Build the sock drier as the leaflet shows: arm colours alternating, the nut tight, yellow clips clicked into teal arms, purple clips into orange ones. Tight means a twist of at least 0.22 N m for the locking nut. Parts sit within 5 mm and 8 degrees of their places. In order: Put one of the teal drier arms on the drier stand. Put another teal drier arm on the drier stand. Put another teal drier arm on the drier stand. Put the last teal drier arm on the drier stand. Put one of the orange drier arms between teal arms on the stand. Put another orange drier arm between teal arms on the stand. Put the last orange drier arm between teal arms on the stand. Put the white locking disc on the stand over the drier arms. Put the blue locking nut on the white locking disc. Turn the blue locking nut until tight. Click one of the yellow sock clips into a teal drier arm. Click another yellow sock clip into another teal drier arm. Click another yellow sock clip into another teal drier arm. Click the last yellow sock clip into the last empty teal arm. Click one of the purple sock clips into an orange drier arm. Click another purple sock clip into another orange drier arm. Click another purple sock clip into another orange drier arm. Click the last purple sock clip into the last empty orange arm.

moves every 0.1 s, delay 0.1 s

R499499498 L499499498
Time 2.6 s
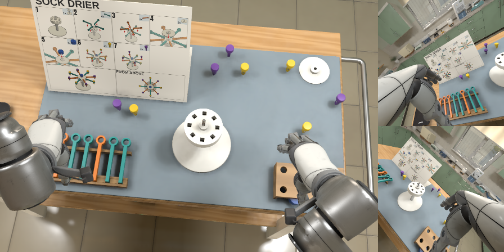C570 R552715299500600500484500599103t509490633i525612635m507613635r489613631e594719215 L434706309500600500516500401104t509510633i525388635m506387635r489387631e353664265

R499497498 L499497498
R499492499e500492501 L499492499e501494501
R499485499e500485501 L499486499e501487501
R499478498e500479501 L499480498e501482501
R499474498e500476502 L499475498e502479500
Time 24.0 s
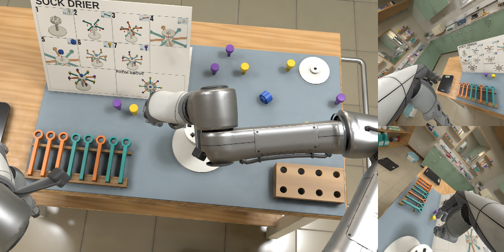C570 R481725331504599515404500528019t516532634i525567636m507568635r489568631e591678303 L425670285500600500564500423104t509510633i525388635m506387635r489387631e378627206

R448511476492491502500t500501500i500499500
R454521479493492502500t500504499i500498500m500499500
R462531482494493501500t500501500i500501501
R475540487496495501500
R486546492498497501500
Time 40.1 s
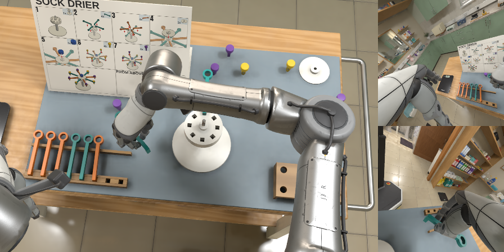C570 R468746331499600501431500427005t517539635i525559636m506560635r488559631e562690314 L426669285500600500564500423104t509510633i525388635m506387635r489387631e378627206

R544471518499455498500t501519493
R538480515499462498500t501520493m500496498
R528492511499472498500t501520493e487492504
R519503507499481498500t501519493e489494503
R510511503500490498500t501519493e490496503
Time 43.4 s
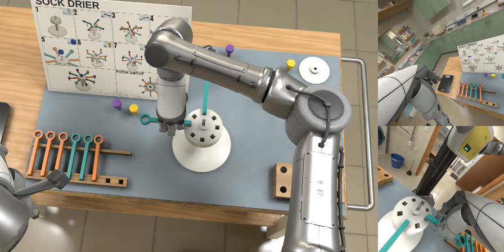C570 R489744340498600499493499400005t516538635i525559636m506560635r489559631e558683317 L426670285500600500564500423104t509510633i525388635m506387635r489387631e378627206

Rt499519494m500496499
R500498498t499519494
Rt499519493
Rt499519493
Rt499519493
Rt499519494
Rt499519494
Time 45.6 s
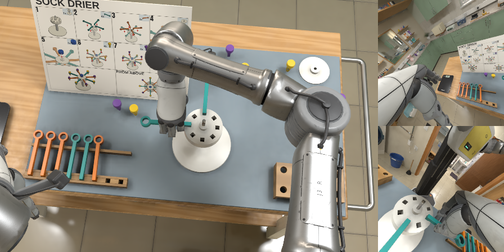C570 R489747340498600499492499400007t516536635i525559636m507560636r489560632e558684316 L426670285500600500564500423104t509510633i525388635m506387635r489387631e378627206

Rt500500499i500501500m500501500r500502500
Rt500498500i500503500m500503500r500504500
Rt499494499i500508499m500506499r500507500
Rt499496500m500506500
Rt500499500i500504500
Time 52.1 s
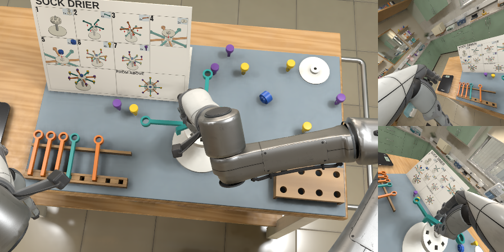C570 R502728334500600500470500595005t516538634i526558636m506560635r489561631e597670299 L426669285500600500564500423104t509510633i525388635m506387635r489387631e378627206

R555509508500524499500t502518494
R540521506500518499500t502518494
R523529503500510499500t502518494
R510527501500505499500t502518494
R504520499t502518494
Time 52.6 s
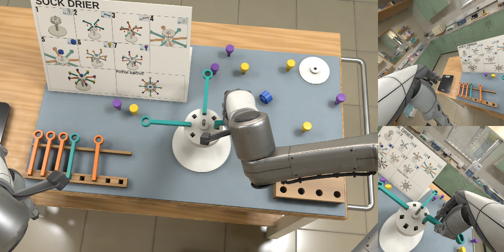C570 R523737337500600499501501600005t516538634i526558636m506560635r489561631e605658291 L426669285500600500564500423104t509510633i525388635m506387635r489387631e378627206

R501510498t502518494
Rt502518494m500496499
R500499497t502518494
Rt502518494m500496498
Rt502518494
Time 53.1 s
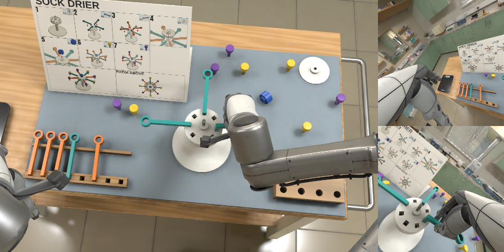C570 R523741337500600500502500600005t516538634i526558636m506560635r489561631e606663291 L426669285500600500564500423104t509510633i525388635m506387635r489387631e378627206

Rt502518494r499498499
R500499499t502518494
R500499499t502518494
R500499499t502518494r500499500
Rt502518494
Rt502518494i496488496
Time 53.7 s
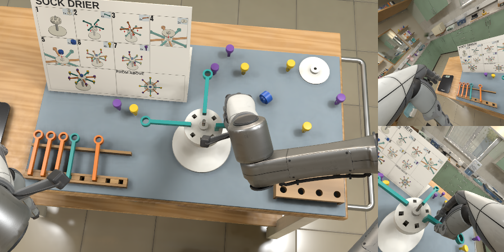C570 R523742338500600500502500600005t516538634i526558636m506560635r488560630e606663291 L426670285500600500564500423104t509510633i525388635m506387635r489387631e378627206

Rt502518494r500498499
R500498499501501499500t502518494
R501497499501504498500t502518494i498487495
R501497499501506497500t502518494
R500497499502506497500t502518494
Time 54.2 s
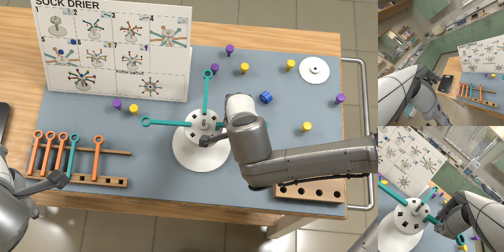C570 R523741338502600500505500600005t516538634i524559637m506560635r488560630e605664292 L426670285500600500564500423104t509510633i525388635m506387635r489387631e378627206

R500497499502505497500t502518494
Rt502518494
Rt502518494r500499500
Rt502518494
Rt502518494
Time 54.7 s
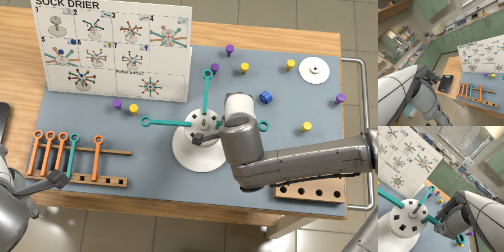C570 R524741338505600502512497599005t516538634i525558636m506560635r488560630e603668294 L426670285500600500564500423104t509510633i525388635m506387635r489387631e378627206

R500499498501501500500t502518494
R500500497502502500500t502518494
R500501497502502500500t502518494
R501501498t502518494
R500502499t502518494
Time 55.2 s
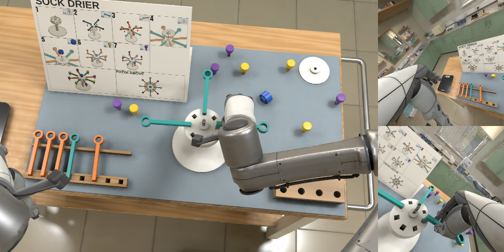C570 R524741338505600504514495599005t516538634i525558636m506560635r488561631e603670294 L426670285500600500564500423104t509510633i525388635m506387635r489387631e378627206

R500503499t502518494
R500503498t502518494
R499503498t502518494
R499502498t501518494
Rt501518494
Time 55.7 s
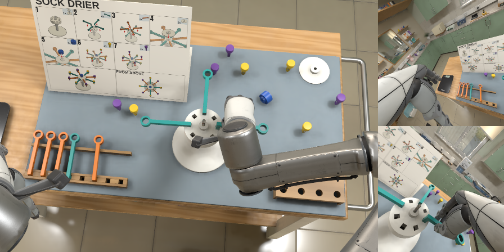C570 R524743338505600504514495599005t516538634i525558636m506560635r488560631e603672294 L426670285500600500564500423104t509510633i525388635m506387635r489387631e378627206

Rt501518494
Rt501518494
Rt501518494
Rt501518494
Rt501518494
Rt501518494
R500498498t501518494
Rt501518494
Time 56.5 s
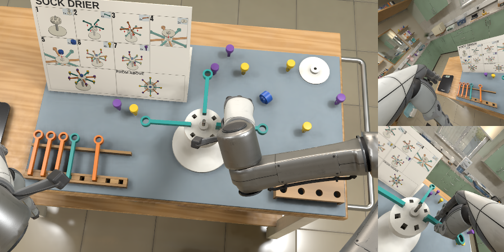C570 R524743338505600504514495599005t516538634i525558636m506560635r488560631e603672294 L426670285500600500564500423104t509510633i525388635m506387635r489387631e378627206

Rt501518494
Rt501518494
R500499498t501518494
R500501498501500499500t501518494
R499504497501500498500t501518494
R499506498t501518494
R500506498t501518494
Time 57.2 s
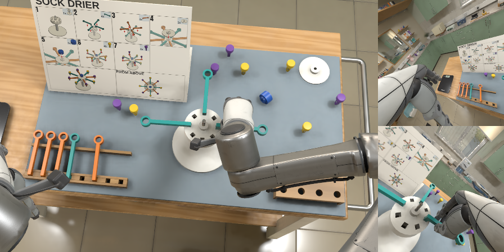C570 R523745338507600505514494599005t516538634i525558637m506560635r488560631e603674294 L426670285500600500564500423104t509510633i525388635m506387635r489387631e378627206

R500503498t501518494
R500500498t501518494
R500499498t501518494
Rt501518494
Rt500513496i498490496m500497499
Rt500505499i499497499m500499500
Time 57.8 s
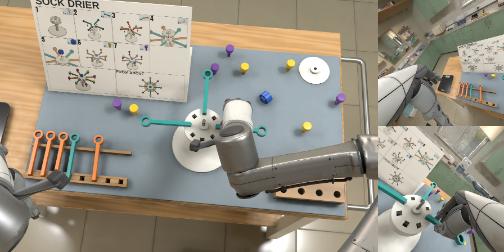C570 R524746338507600505514494599005t516538634i525558637m506560635r488560631e602676294 L426670285500600500564500423104t509510633i525388635m506387635r489387631e378627206

Rt500499500i500501500m500501500r500501500
hold
Ri500501500m500501500r500502500
Rt500499500m500501500r500502500
Rt500497500i500503500m500503500r500504500
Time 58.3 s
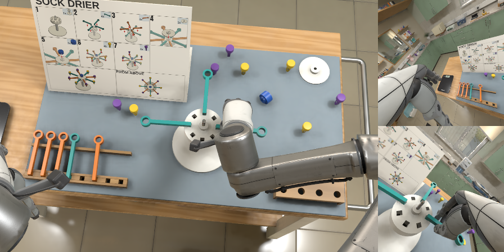C570 R524746338507600505514494599008t516536635i526560637m507562635r488561631e602676294 L426670285500600500564500423104t509510633i525388635m506387635r489387631e378627206

Rt499495500i500507499m500506500r500506500
Rt499496500i499508499m500505500r500504501
Rt500499500i499505499r500503501
R500497499t500502500
R500491499
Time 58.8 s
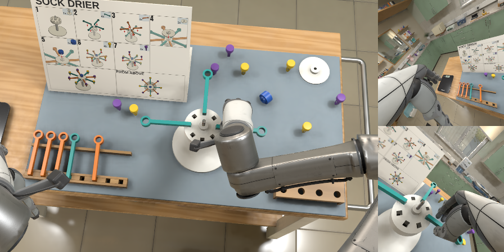C570 R524746338507600505514494599020t515532635i525568636m507567635r488567631e602676294 L426670285500600500564500423104t509510633i525388635m506387635r489387631e378627206

R499483498
R495474497500498500500
R489470496500495500500e496483504 Le500501501
R473472495500489500500
R457479492499482501500
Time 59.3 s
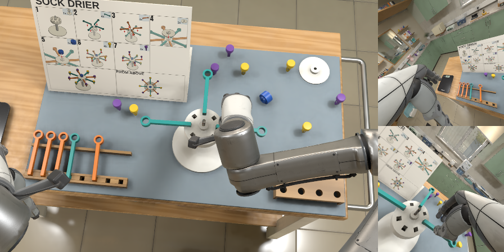C570 R521737337507600505510494599017t516534635i525568635m507567635r488568631e602669295 L426669285500600500564500423104t509510633i525388635m506387635r489387631e378627206

R446490491499477501500
R441500490499474501500
R440508490499474501500
R440512489499474502500e465529517
R440515489499474502500e465527515
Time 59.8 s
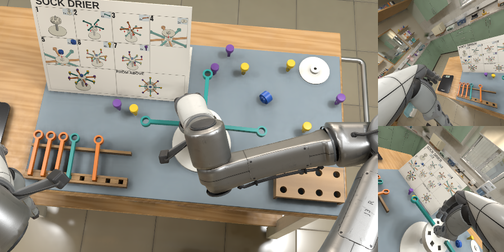C570 R494733333504600505470496595017t516534635i525568635m507567635r488568631e589682304 L425670285500600500564500423104t509510633i525388635m506387635r489387631e378627206

R441517489499474501500
R442518489498474501500
R441519490498474501500
R441520490499475502500
R442521490499475502500
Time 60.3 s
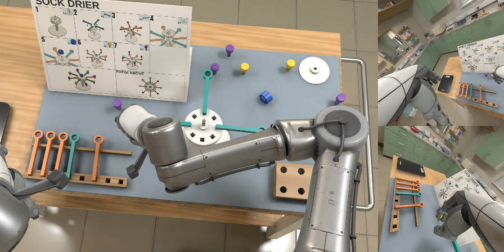C570 R462742328502600503429499571017t516534635i525568635m507567635r488568631e569695311 L426670285500600500564500423104t509510633i525388635m506387635r489387631e378627206

R443523490499475501500
R444524490499476501500
R445526490499476501500e450506504
R448529491499477501500e450506501
R455532492499481501500e454509497
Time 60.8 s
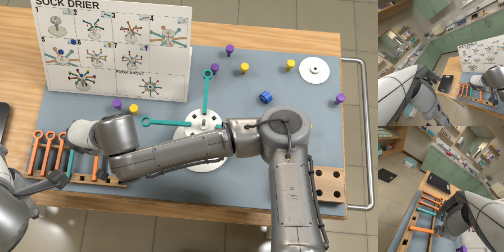C570 R431755324501600501405500532017t516534635i525568635m507567635r488568631e544701314 L426670285500600500564500423104t509510633i525388635m506387635r489387631e378627206

R465533493499485501500
R480528495500491501500
R493521498
R500513499
hold
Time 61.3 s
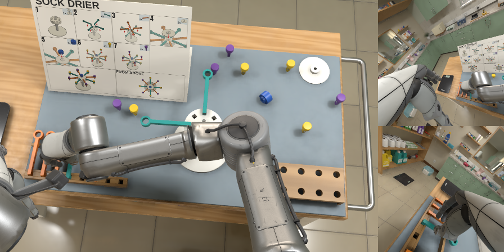C570 R415770321500600500400500509017t516534635i525568635m507567635r488568631e527706312 L425670285500600500564500423104t509510633i525388635m506387635r489387631e378627206

R500500498
hold
hold
hold
R500507499500498500500
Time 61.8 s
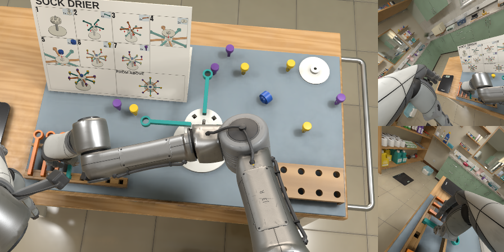C570 R415772321500600500400500509017t516534635i525568635m507567635r488568631e527707312 L425670285500600500564500423104t509510633i525388635m506387635r489387631e378627206

R499514499
R499516499500498500500
R500514499
R501509499
hold
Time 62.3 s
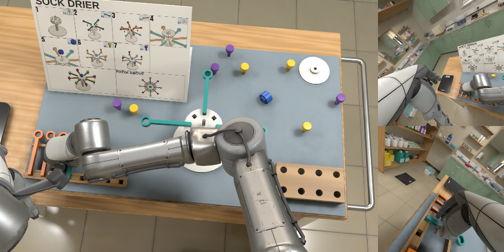C570 R415778322500600500400500507017t516534635i525568635m507567635r488568631e526709310 L425670285500600500564500423104t509510633i525388635m506387635r489387631e378627206

hold
R499503499500501499500t501505500i500496500m500497500r500496500
R499505499t501506500i500495500m500496500r500495500
R500505499t501506500i500495500m500496501r500495500
R501505498500500499500t500501500i500494500m500497501r500494500
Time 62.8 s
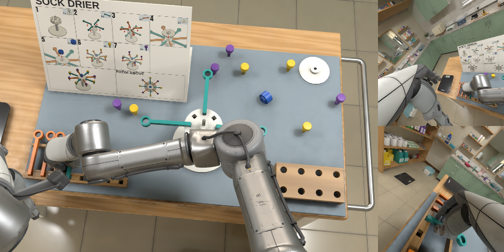C570 R414779321499600500400499507011t516537635i525565636m507564634r488565632e525710310 L426669285500600500564500423104t509510633i525388635m506387635r489387631e378627206

Ri500494500m500496501r500494500
R502504499i500494500m500495500r500500499
R502497499i500495499m500495500
R502488499t501504499i500498499m500500499r501500500
R502477499500499499500t501511497i499495498m500499499r501500500
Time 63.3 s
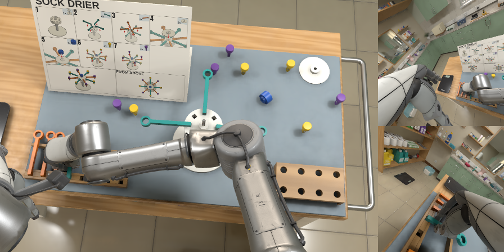C570 R414779321500600500400500507007t516535635i525558636m507559636r488561631e525710310 L425670285500600500564500423104t509510633i525388635m506387635r489387631e378627206

R504474498500497500500t502518494i498492497m500498498r500499500
R511473498500489500500t502521493i498489496m500495498r500497499
R521474498500478500500t502519493m499494497r500498499
R533474500500467499500t502518494i498488495r500497499
R542474501499459499500t502518494
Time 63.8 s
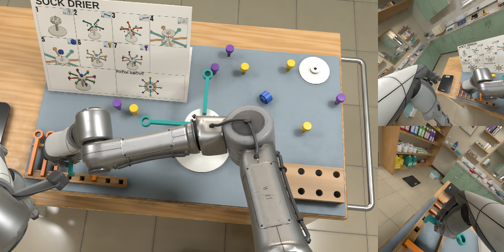C570 R419767321500600501400500490005t516538634i525559636m507560635r489561631e530700315 L426669285500600500564500423104t509510633i525388635m506387635r489387631e378627206

R547473499499453499500t502518494r500498499
R548474498498449500500t502519494
R549476498498448499500t502519494
R549477498498449499500t502519494r500499500
R549478499499449498500t502519494
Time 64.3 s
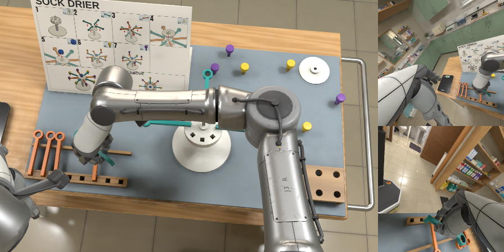C570 R444754322499600502442501419005t516538635i526558636m506560635r489560631e538687318 L426669285500600500564500423104t509510633i525388635m506387635r489387631e378627206

R549479499499449498500t502519494e492486503
R549480499499449498500t502519494r500498499e495484503
R550480499500449498500t501519494e502484502
R550480499500449498500t501519494e505469503
R549481499500449498500t501519494e506451503 Le500502501
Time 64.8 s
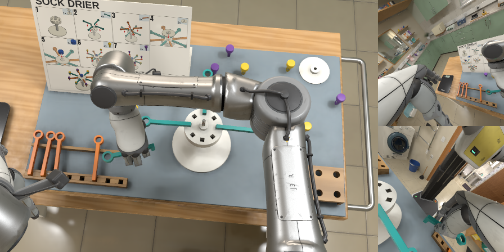C570 R470744322498600501531501405005t516538635i526558636m506560635r489560631e541679320 L425670285500600500564500423104t509510633i525388635m506387635r489387631e378627206

R549483499500449498500t501519493e509444500
R550484499500450498500t501519493e516456497
R547488499500454498500t501519493i497488495e524475495
R541493499501460498500t501519494e523482494
R530501499501470498500t501519494e518486495
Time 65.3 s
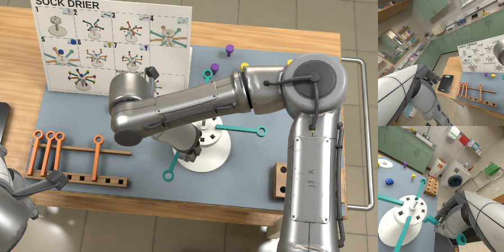C570 R496736322498600500594501466005t516538635i526558636m506560635r489560631e552657319 L425670285500600500564500423104t509510633i525388635m506387635r489387631e378627206

R519507498500480499500t501519494
R509512498500489499500t501519493
R503514499t501519493
R500509499t501519493
Rt501519494
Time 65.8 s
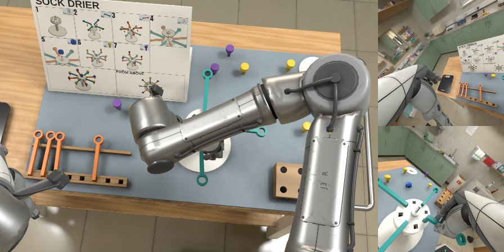C570 R505740322500600500600500499005t516538635i525558636m506560635r489560631e558655317 L426670285500600500564500423104t509510633i525388635m506387635r489387631e378627206

R500499498t501519494
Rt501519494
Rt501519493
Rt501519493
Rt501519493
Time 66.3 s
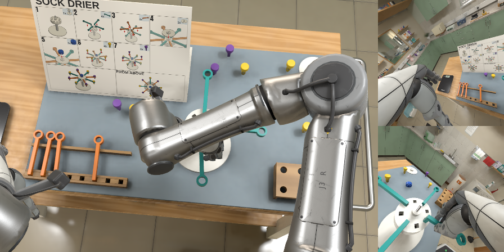C570 R505741322500600500600500499005t516538635i525558636m506560635r489560631e558655317 L426669285500600500564500423104t509510633i525388635m506387635r489387631e378627206

Rt500519494
Rt500519494
Rt500519494
Rt500519493r500499500
R500499498500501500500t500519493
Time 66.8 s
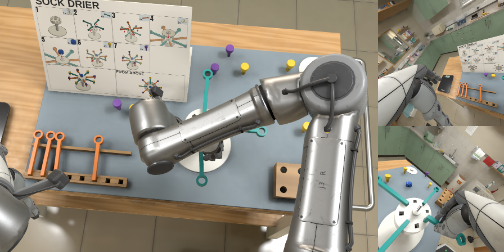C570 R505741322500600500600500499005t516538635i525558636m506559635r489560631e558655317 L426670285500600500564500423104t509510633i525388635m506387635r489387631e378627206

R501499498498506500500t500519493
R502498498497511500500t500519494r500498499
R501499498497509500500t500519494
Rt500519494
R500500498t500519493r500499500
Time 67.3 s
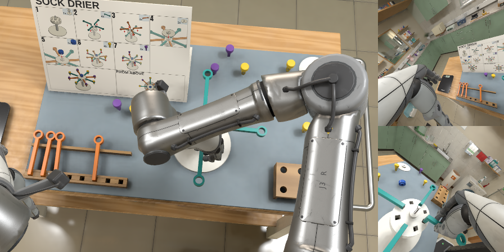C570 R506741322500600496599500487005t516538635i525558636m506559635r489560631e558655317 L426670285500600500564500423104t509510633i525388635m506387635r489387631e378627206

R500501498t500519493
R500502498t500519493
R500503499t500519494r500498499
R500503499t500519494
R500503499t499519494
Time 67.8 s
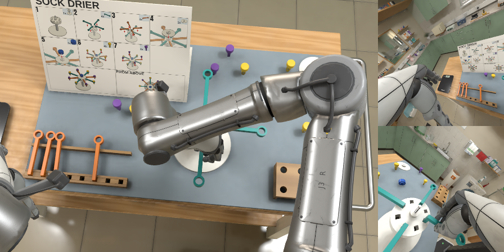C570 R506743322500600496599500487005t516538635i525558636m506559635r489560631e557656317 L426670285500600500564500423104t509510633i525388635m506387635r489387631e378627206

Rt499519493
R500500498t499519493
Rt499519493
Rt499519493
Rt499519494
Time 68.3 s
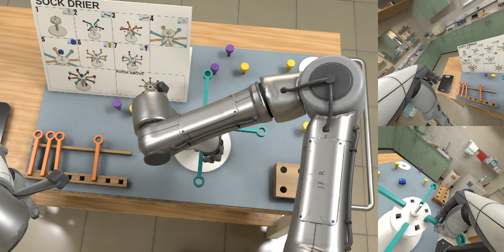C570 R506744322500600496599500487005t516538635i525558636m506559635r489560631e557657318 L426670285500600500564500423104t509510633i525388635m506387635r489387631e378627206

R500501499t499519494
R499504499t499519494
R499505498t499519493i497488495r500499500
R500505498t499519493m501495498
Rt499519493
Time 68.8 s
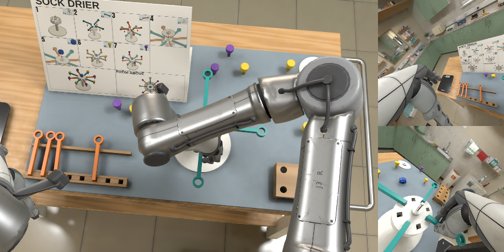C570 R505746322500600496599500487005t516538635i525558636m506559635r489560631e557658318 L426670285500600500564500423104t509510633i525388635m506387635r489387631e378627206

Rt499519494r500498499
Rt499519494m499496498
Rt499519494
Rt499514496i499491497m499497499r500499500
Rt500505499i500497499m501499500
Rt500499500i500501500m501500500r500501500
Rm501501500
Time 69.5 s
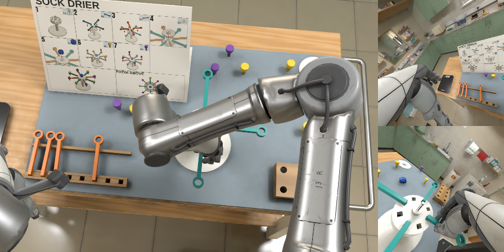C570 R506746322500600496599500487006t516537635i525558636m507560635r489560631e557658318 L426670285500600500564500423104t509510633i525388635m506387635r489387631e378627206

Ri499501500r500502500
Rt500500499m500501500
Rt500498499i500503499m500503499r500504500
Rt499495499i500509499m500506499r500506500
Rt499496500i500507500m499506500
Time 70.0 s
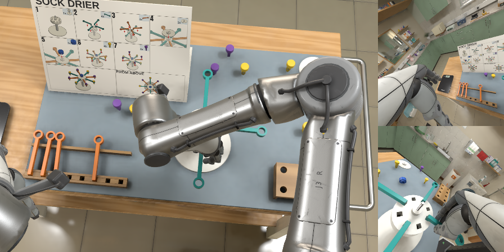C570 R506746322500600496599500487010t516535634i524560636m507562635r489562631e557658318 L426670285500600500564500423104t509510633i525388635m506387635r489387631e378627206

Rt500499500i501505500
R500498499t500502500
R500493499
R499487498
R496486498500503500500
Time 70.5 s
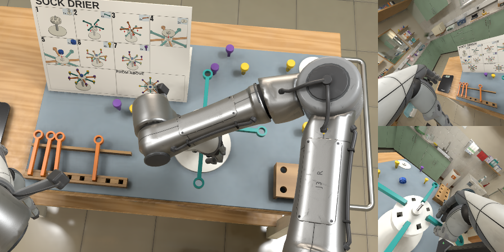C570 R506745322500600496599500487018t516533634i525568635m506567635r489568631e557658318 L426670285500600500564500423104t509510633i525388635m506387635r489387631e378627206

R493487498500508500500
R490491498500512500500
R486494498500516500500
R481497498501524500500
R476500498501531500500e479503504
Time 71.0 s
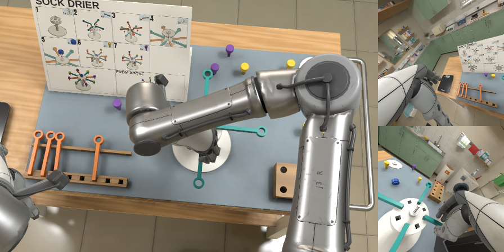C570 R501740322499600496596500471018t516534634i525568635m506567635r489568631e554656318 L426670285500600500564500423104t509510633i525388635m506387635r489387631e378627206

R470504498500536500500e477505504
R467506497500540500500e478509504
R470508497500538500500e483510503
R474508498500533500500
R481505498500524501500
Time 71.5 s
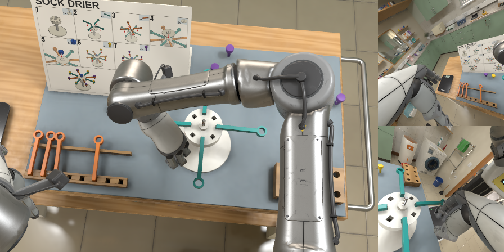C570 R486743322499600498558500418018t516534634i525568635m506567635r489568631e545659320 L425670285500600500564500423104t509510633i525388635m506387635r489387631e378627206

R488503498501516501500
R495501498500508501500
hold
R500499498
hold
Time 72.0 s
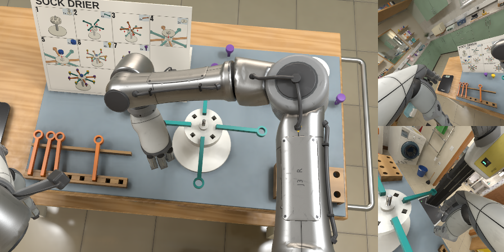C570 R480745322498600499534499406018t516534634i525568635m506567635r489568631e544661320 L426669285500600500564500423104t509510633i525388635m506387635r489387631e378627206

hold
Re500512501
Re504522501
Re506528500 Le500502501
Re505531499
